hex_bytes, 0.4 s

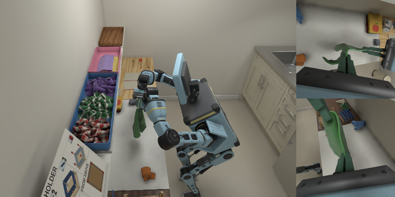R -55 1046 1234, -19 68 -71, -98 -14 12, 3. L -35 987 1123, -32 91 27, 23 -20 95, 3. Base. Camera 1348, 1 62 78, 100 -2 0

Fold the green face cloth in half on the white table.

7AA81C77E75D7327DCF5A80283088385C858B02F54800800800
